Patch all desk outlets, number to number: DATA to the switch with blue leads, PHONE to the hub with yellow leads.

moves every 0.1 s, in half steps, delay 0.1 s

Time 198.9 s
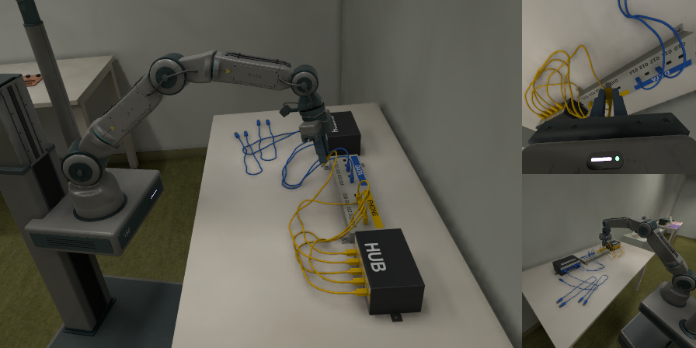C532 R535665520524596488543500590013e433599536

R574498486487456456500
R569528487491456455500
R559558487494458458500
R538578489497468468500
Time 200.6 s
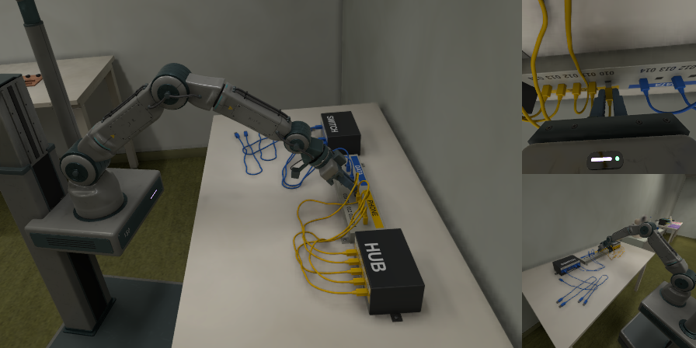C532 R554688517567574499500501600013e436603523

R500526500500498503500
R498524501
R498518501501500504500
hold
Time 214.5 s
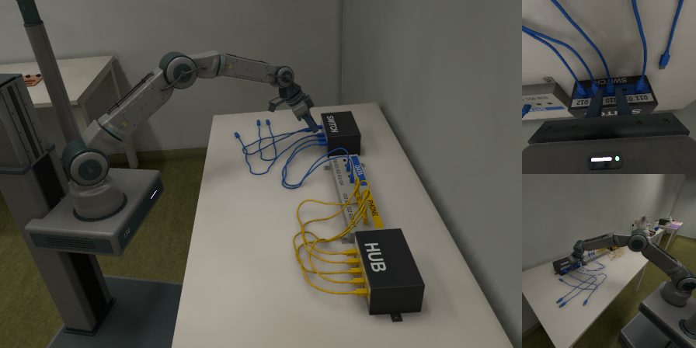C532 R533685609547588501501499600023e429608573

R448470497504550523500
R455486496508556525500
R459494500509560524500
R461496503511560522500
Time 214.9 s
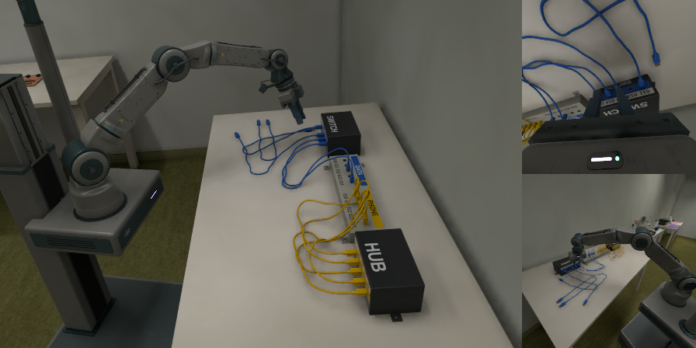C532 R522678609531594490534499594028e425606576

R464500504514558523500
R471500506518558522500
R479502512520558517500
R484502516521556516500
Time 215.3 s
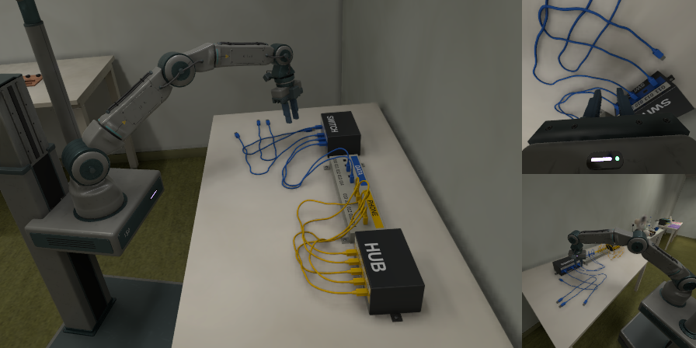C532 R514677610510599491571499570028e429611577

R488504517521556513500
R494504521525558511500
R500504526525558508500
R508504525525558505500
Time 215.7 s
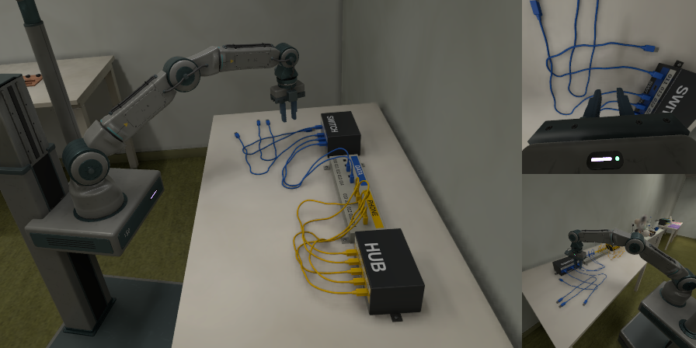C532 R511678614499600506594499534028e432614574

R512506527527558501500
R517506527527558498500
R520506527526558497500
R526508528526556494500
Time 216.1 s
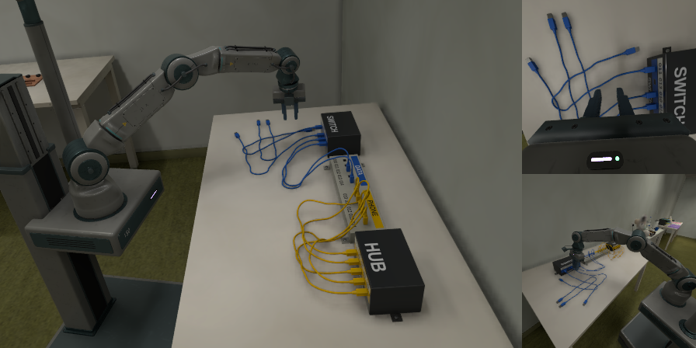C532 R514679620503597524600499490028e431610572

R527510530525556490500
R529512528524558488500
R526512528523558486500
R527512527522558482500
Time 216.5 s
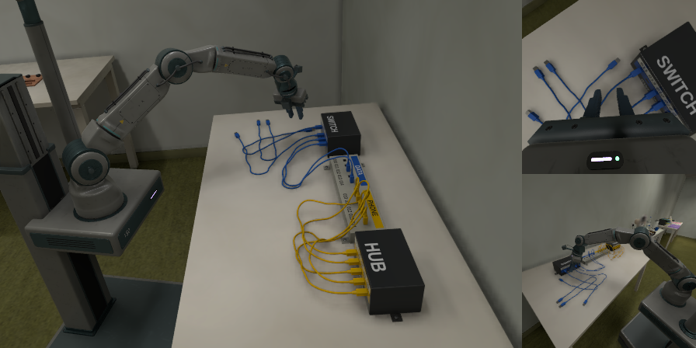C532 R520681626522590537586500449028e427606573

R529512528519556479500
R529518528516556479500
R529520528513558479500e455532587
R522516523509550480500e450546596
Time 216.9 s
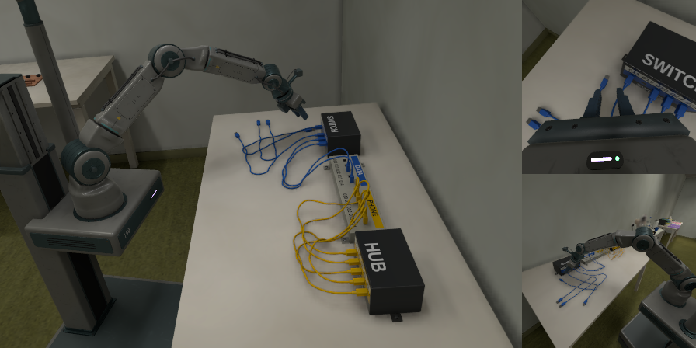C532 R526685632549580534557500418028e420605581

R514510520506536482500e456546581
R509510511504528486500e461550569
R508512509502524490500e456566573
R506512511502524490500e451596585
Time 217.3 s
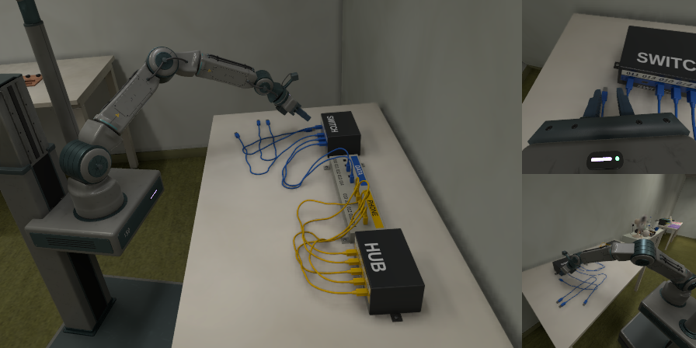C532 R530688635567572520529500404028e411615599

R506508516502518490500e458604574
R506512513501510494500e471602553
R509518505500508497500e485622541
R502514514500502497500e484618531
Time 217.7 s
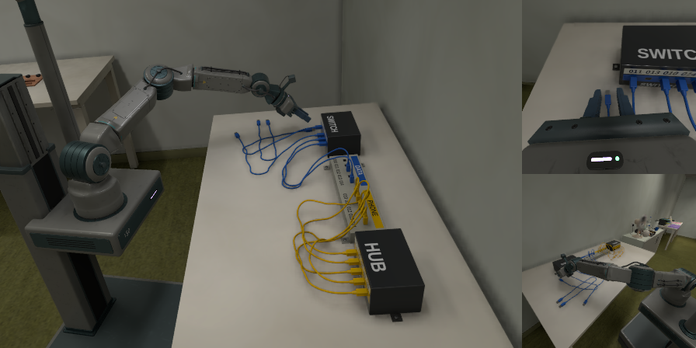C532 R531691638572568512516500401028e403635614

R497506518e492570515
R498496507
hold
hold
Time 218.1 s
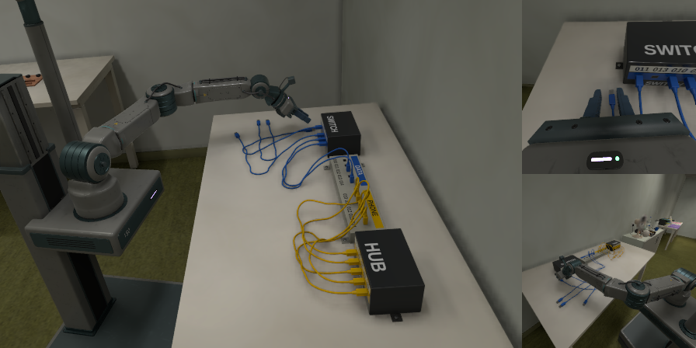C532 R531693640573567511516500401028e401651618

hold
hold
hold
R502524496500500500503
R502546493
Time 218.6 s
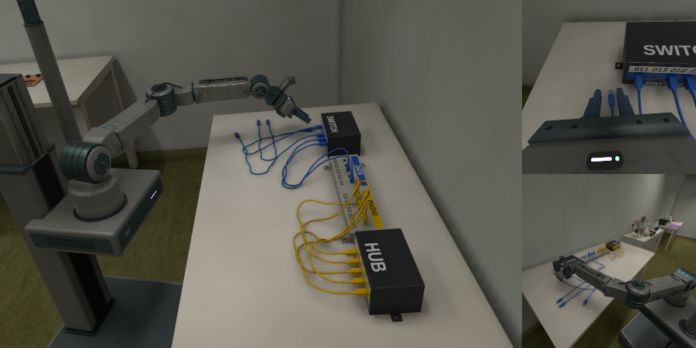C532 R531693640573567511516500401028e401651618

R501546494
R499530498502500499500
R500518500
R500512500
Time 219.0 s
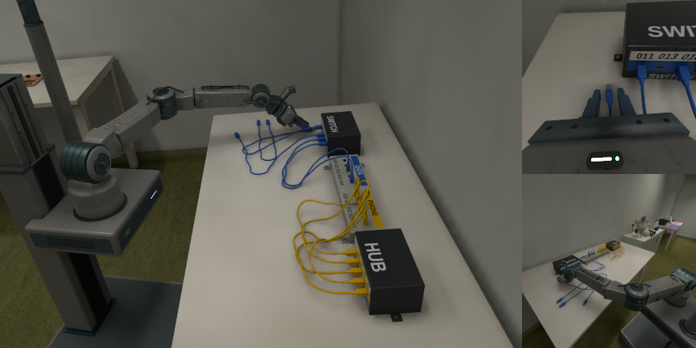C532 R531702639573567512516500401031e401654618

hold
R500500500500500500469
hold
hold
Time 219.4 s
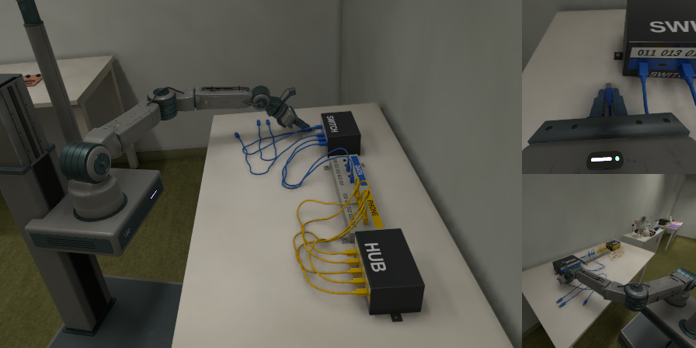C532 R531703639573567512515500401013e401655618

hold
R497494500
R486468502e485488507
R473438502500496500500e471468511
R457426499500478503500e462428508
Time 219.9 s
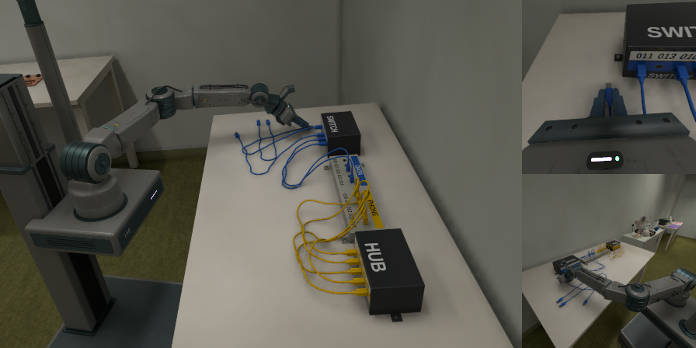C532 R529698639574567512516500401013e400654618

R446432495498456504500e466402500
R438448491497442505500e472408492
R437464493497436505500e487424485
R439478496497434505500e505442481
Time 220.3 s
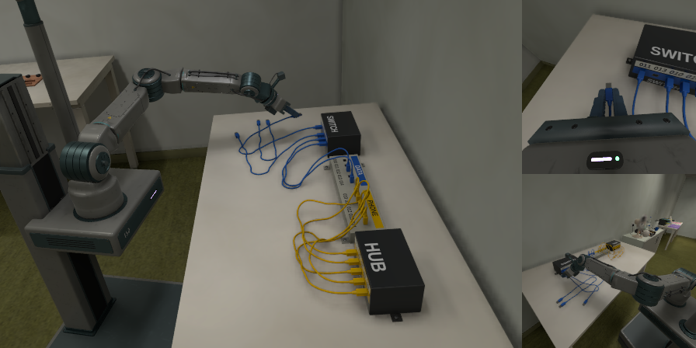C532 R518685639564569534547500412013e392636619

R441484494497434505500e516456479
R444492495494436505500e525466477
R446496495494436505500e534474475
R449498495494434505500e539484475
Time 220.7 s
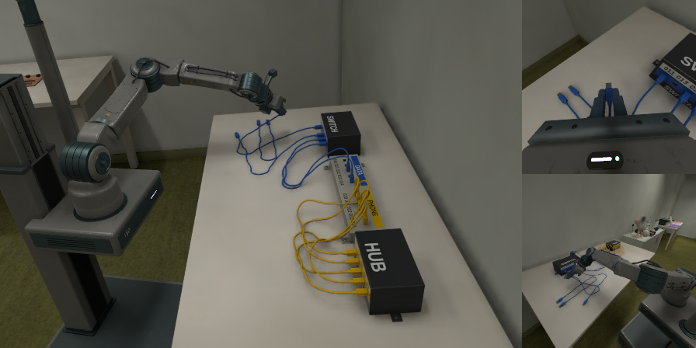C532 R505682638540572557583499444013e394626615

R451498494494434505500e542490476
R450498492493434504500e542494476
R451498491494434502500e541500477
R453498487493434501500e539504478
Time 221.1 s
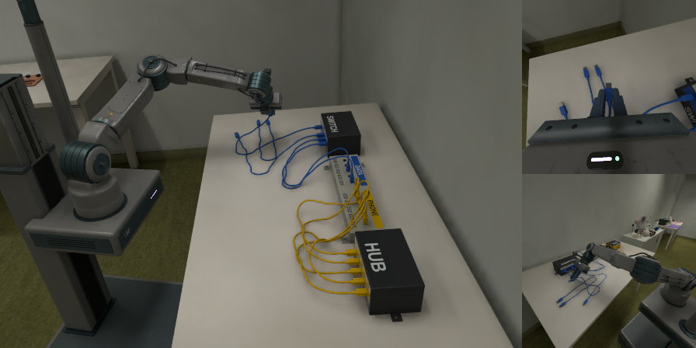C532 R494681637508575566599500489013e402623610

R455500483493434501500e536508481
R452500480493436501500e535490473
R452502477494436499500e532470463
R454500473496436498500e528464459
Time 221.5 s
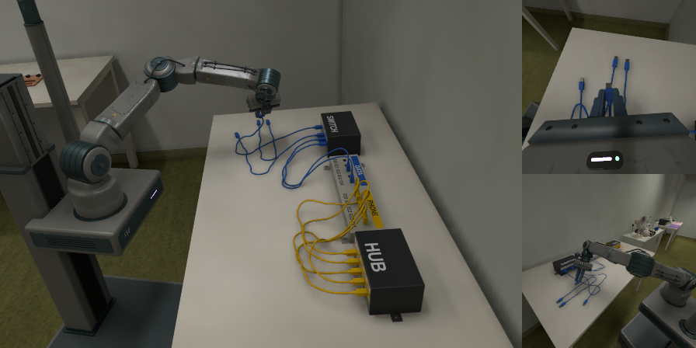C532 R484681633477577559593500536013e409623605

R454500470495436497500e523466462
R452500467495436497500e516468466
R450500461495436497500e509466470
R444502458495436497500e498462476
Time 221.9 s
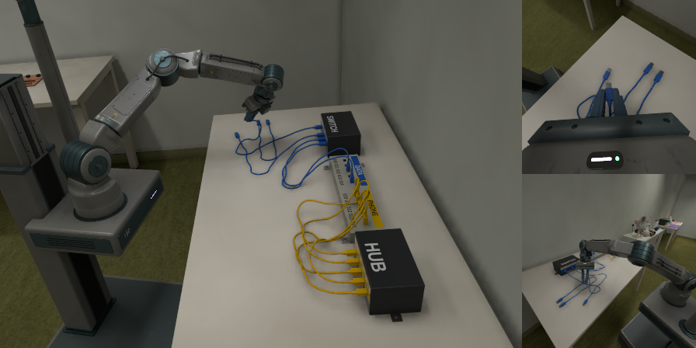C532 R474681627455580540566499575013e414615597

R438502453496438495500e478462489
R441504429495458491500e456454497
R450508402493482488500e444442492
R464506382492494484500e449440482
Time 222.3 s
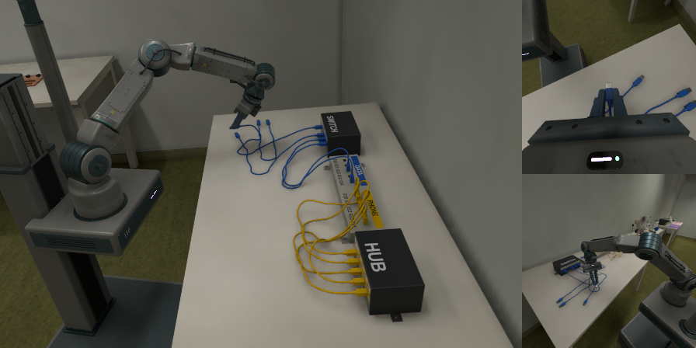C532 R461682614449584519534499594013e409606594

R483504373491494479500e460448476
R506500373491494476500e475458474
R525496373492494475500e490468472
R537494373491494474500e500476472
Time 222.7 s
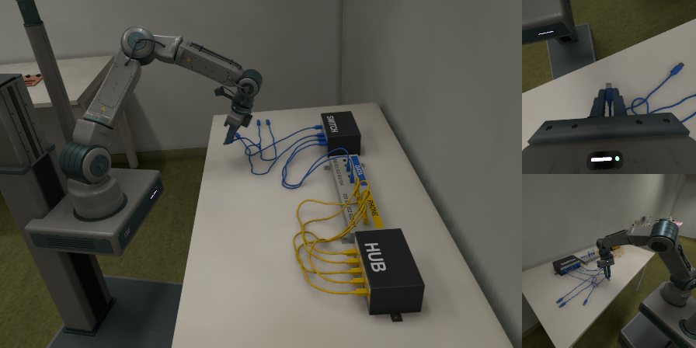C532 R459682587462592513529499596013e401594589

R544494375491494474500e504480471
R546494376491494471500e507482468
R547494378491494471500e508480465
R547492381491492471500e509482464
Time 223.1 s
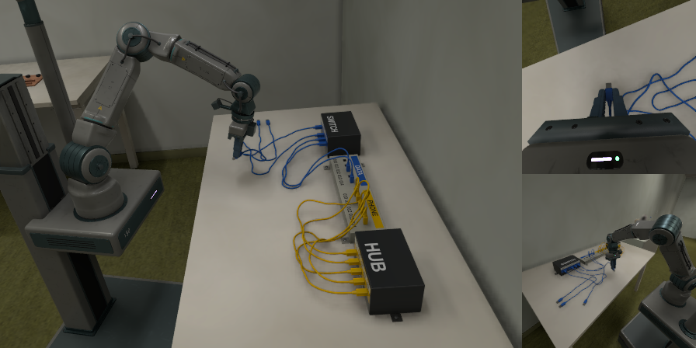C532 R469681561481598506524499597013e402589582

R551490383492492468500e512482461
R564484395493492467500e519488463
R582472414494492468500e524496467
R600460451494492468500
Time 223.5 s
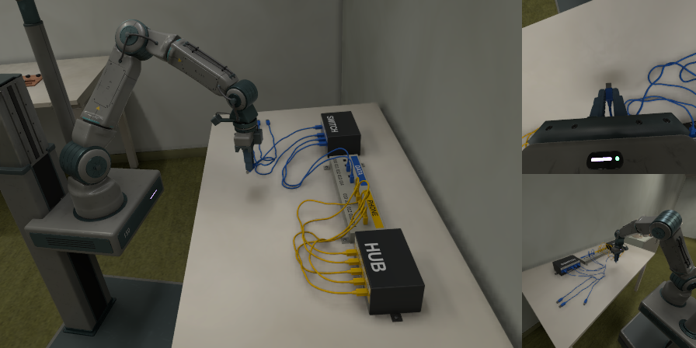C532 R481678537503600500517499598013e405586574

R610452489494494468500
R615448519494494468500
R614452538494492468500e520520509
R614460546497492468500e526526512
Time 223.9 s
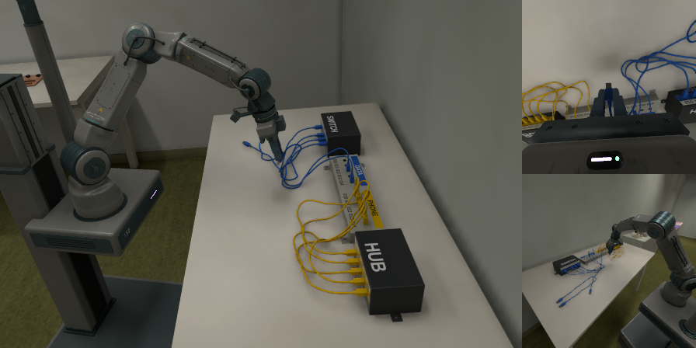C532 R505668535525597497512500599013e410588570

R616468552497492468500e532530510
R617480554499492470500e539538509
R617488556499492470500e543546508
R617496559500492472500e549552506
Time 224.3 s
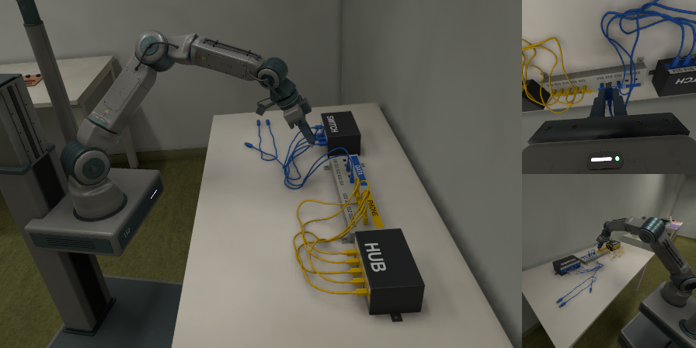C532 R529662546546589497506500600013e417594572

R614506559501494473500
R602536553501494476500
R584562545501494479500
R550550529500496484500
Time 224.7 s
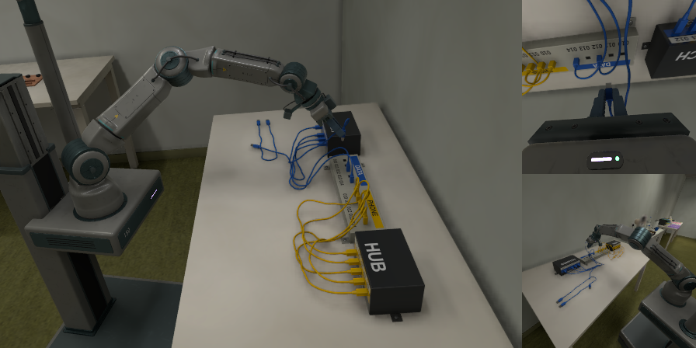C532 R552667557561579499501500600013e428607572

R517520514
hold
hold
R500502500
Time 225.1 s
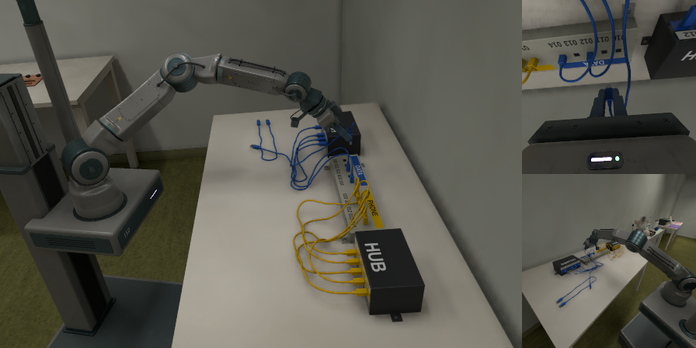C532 R556671559565576500500500600013e432612573

hold
hold
R497540500500500497500
R495576497501498494500
R491574492e504508502
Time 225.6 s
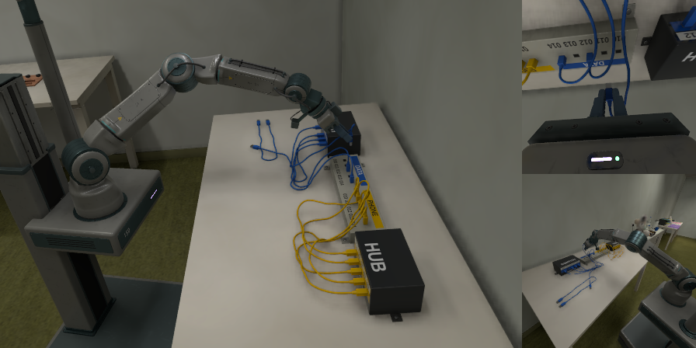C532 R556674559565576500500500600013e432612573

R487546487
R491524492
R496510495
hold
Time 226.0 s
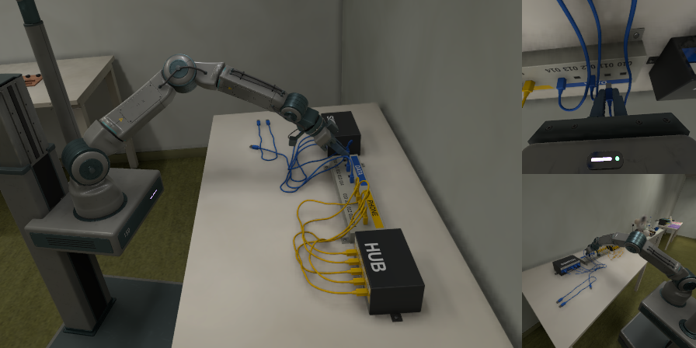C532 R554685558567574501499500600013e432613573

hold
R502500499
hold
hold
R500510500500500503500
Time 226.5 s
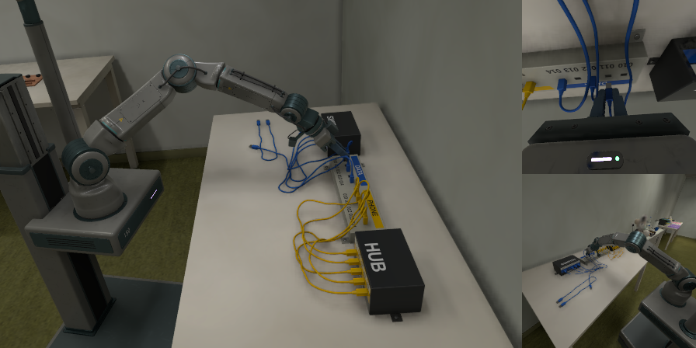C532 R554685558567574501499500600013e432613573

R500520500498500504500
R499522498498500504500
R499522498
R500528500
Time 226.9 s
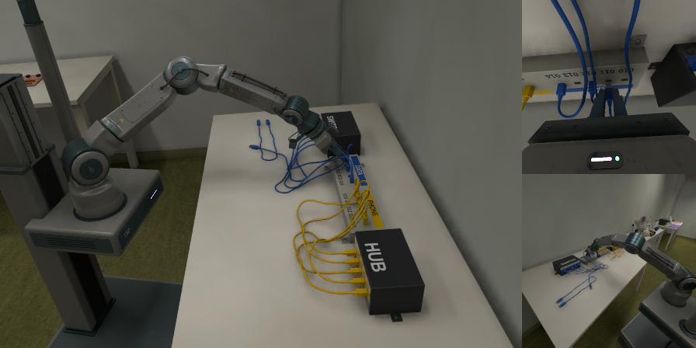C532 R554689558565576500499501600013e433615573

R502532499500500503500
R500526497
hold
hold
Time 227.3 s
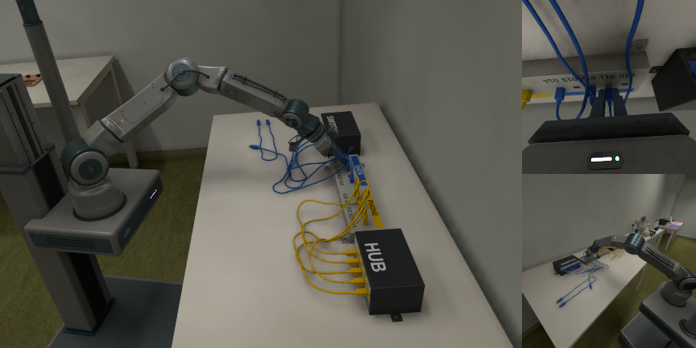C532 R554691558566575500499501600013e434616573

R499530498
R499538498
R500546500
R500552500
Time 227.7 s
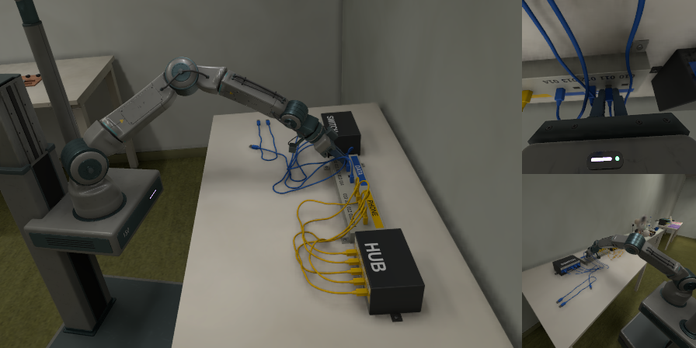C532 R554691558567574500499501600013e434616573

R500554500500500510500
R502554499502500512500
hold
R502542499
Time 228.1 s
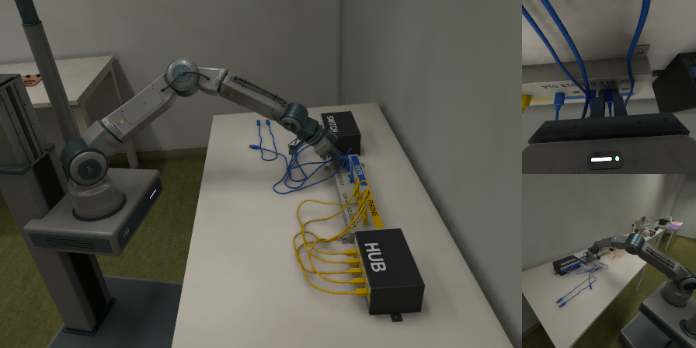C532 R554693558567575500499501600013e435616572

R502522499499500506500
R500502500498500501500
R499498498
hold
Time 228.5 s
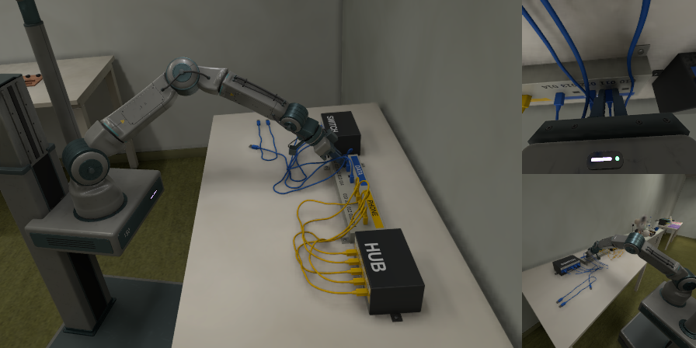C532 R554693558567575500499501600013e434615572

R500496497
hold
R500496497500500500510
hold
R499498498
hold
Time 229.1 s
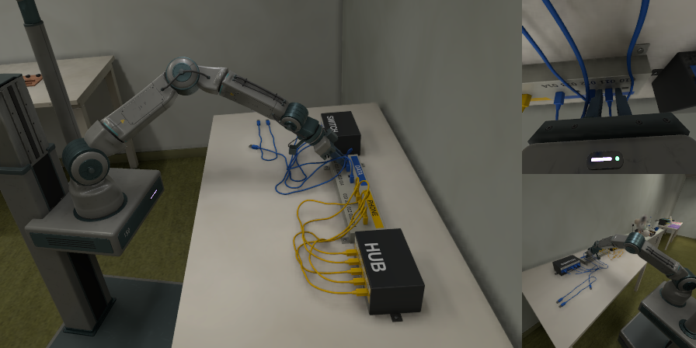C532 R554693558567575500499501600022e434615572

R497498500
R479476499e481480511
R457450499500502503500
R444418508500504510500
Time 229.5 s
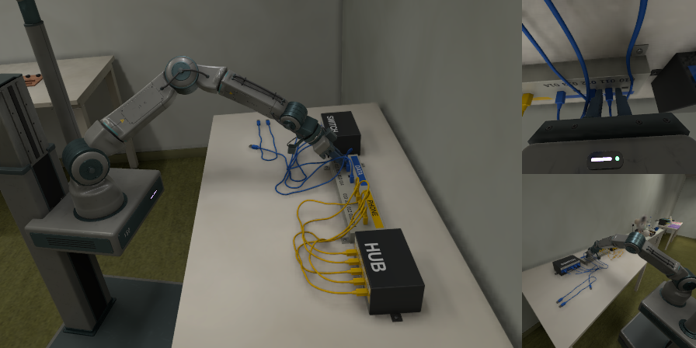C532 R552691558566575500499501600023e432613573

R438402520502508522507
R431416542502514537500
R420442561504518551500
R414476572504520559500
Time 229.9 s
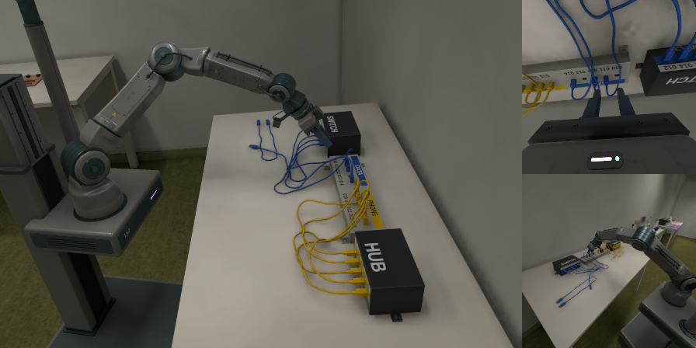C532 R539673562554584498504500600030e422605579

R411502574507522562500e519532513
R412518576510522562500e531540503
R415522576513522562500e538542489
R415520570514522561500
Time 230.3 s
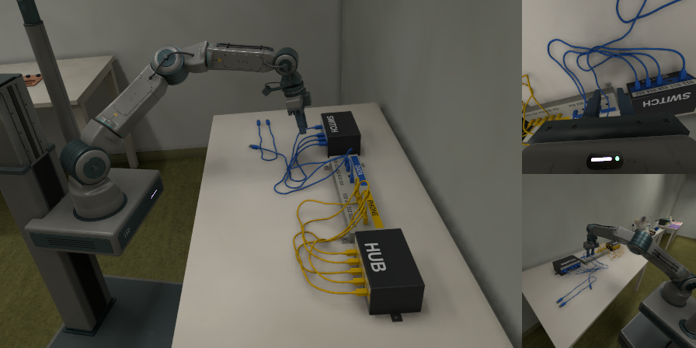C532 R520671578513599497519500598030e424610582

R415522570517522561500
R414524574521520560500
R412524576523520559500
R410534577524520558500e515518487
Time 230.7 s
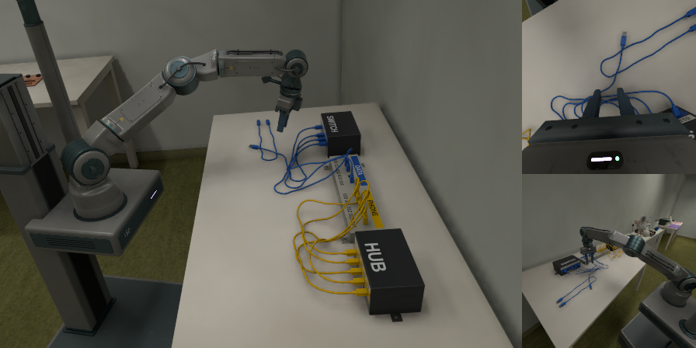C532 R502675593470595511535500594030e431617579

R414544574526520554500e511506485
R427554563523518543500e513504484
R444560549518514534500
R464554532511508519500
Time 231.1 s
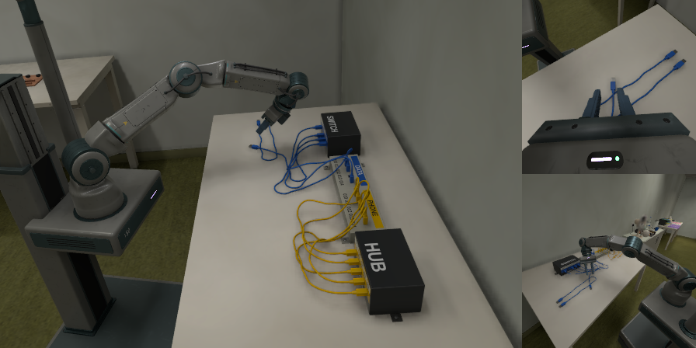C532 R484684608441574532548500588030e434619576

R478542518505502509500
R486522509
hold
hold
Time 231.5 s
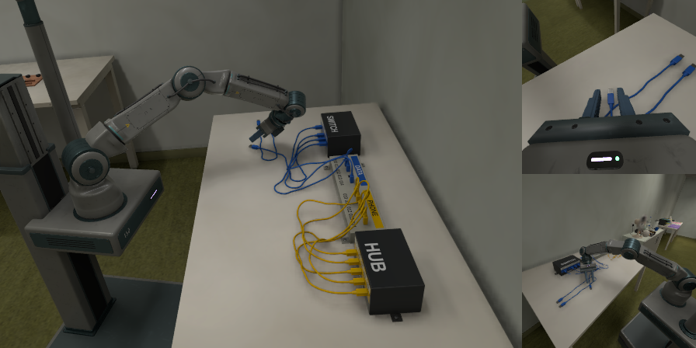C532 R479693613435567537550501586030e435623577

hold
hold
R501520502502504499497
R501540504502506499500
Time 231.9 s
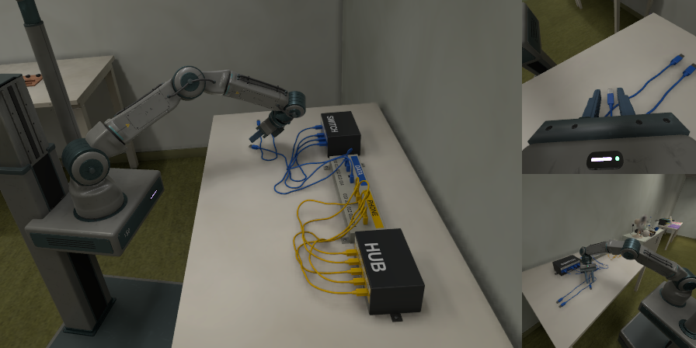C532 R479693613436567538551500586029e435623577

R500540503
R501528502500502500500
R500518500
R500512500
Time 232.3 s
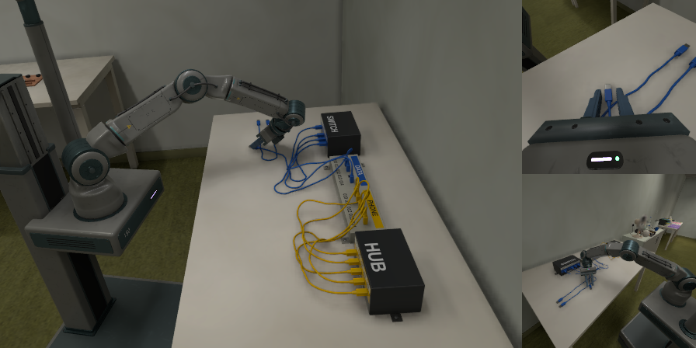C532 R479701614437567540553500585027e436625578

hold
R500504500500500500473
hold
hold
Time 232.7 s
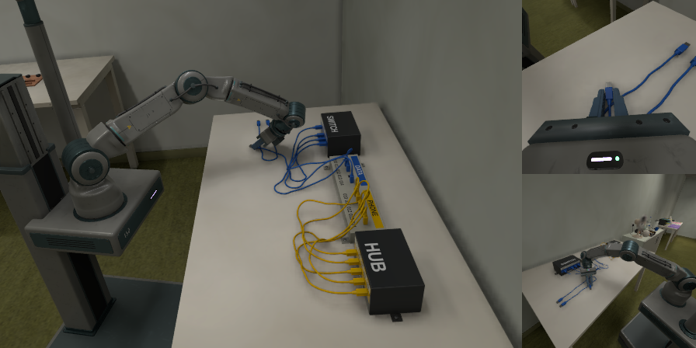C532 R479702614437567540553499585013e436626578

hold
R500496497499500498500
R509468492497498497500
R523434486495496491500
R546410474486492477500
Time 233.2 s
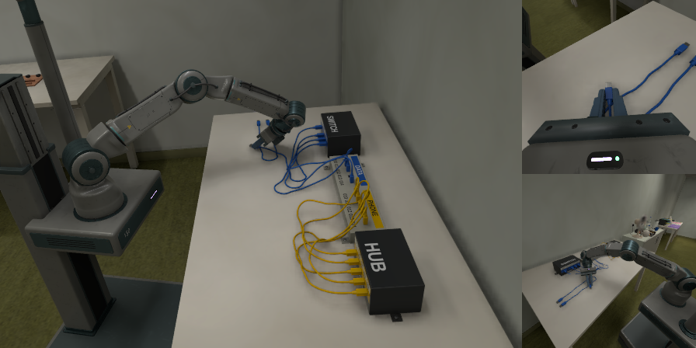C532 R480699613437567539553500585013e436625577

R567404465481486464500
R584418457476480455500
R595436452475478448500
R597454451475480445500e498498501
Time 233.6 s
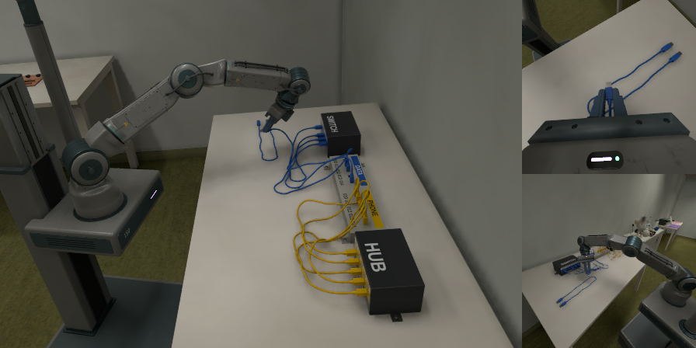C532 R493680606453585524544499590013e435620574

R597464451478480443500e491490508
R595470452481478443500e479478512
R593470452483476442500
R591470450484478440500
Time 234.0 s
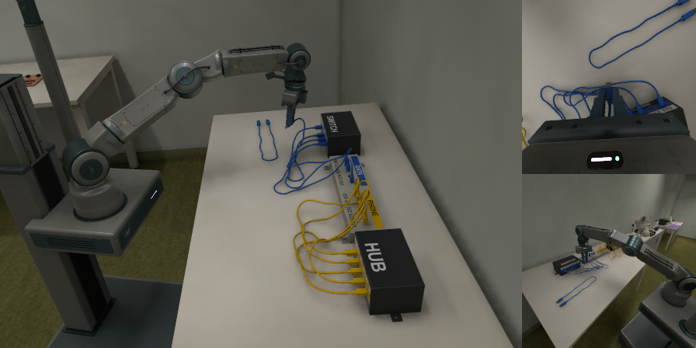C532 R514672596490599504529499596013e434618575

R590472449486478439500
R595474445490478438500
R596478444494478440500
R596502444495480444500
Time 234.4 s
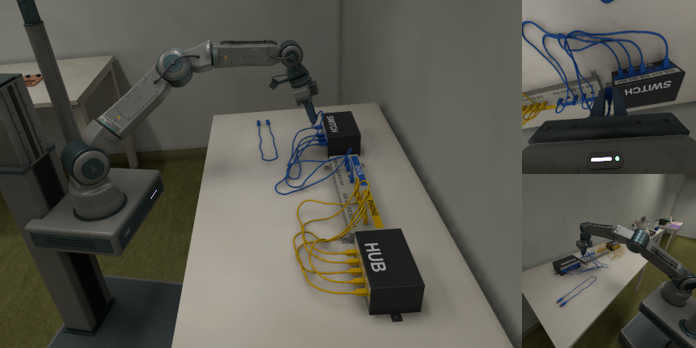C532 R534666585533594497513499599013e427609577

R592530447496482449500
R563568463498488463500e517514489
R532592479499494480500e520524496
R512592493501496492500e520526499
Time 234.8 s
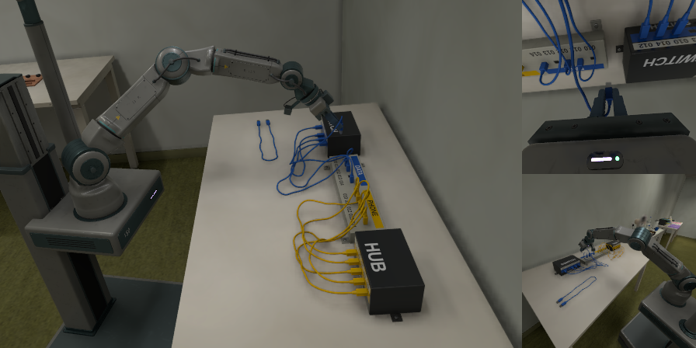C532 R552671575564577501500499600013e428608574

R503572495500498497500e516520497
R498546491
R498522486
R498508476
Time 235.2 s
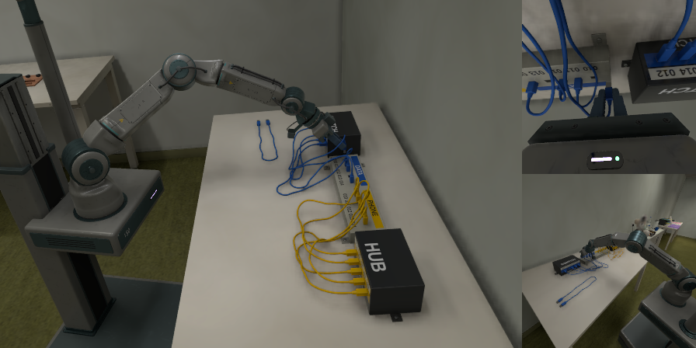C532 R554687573567574501498500600013e431612573

R500500469
R500498472
R499498480
R500498490
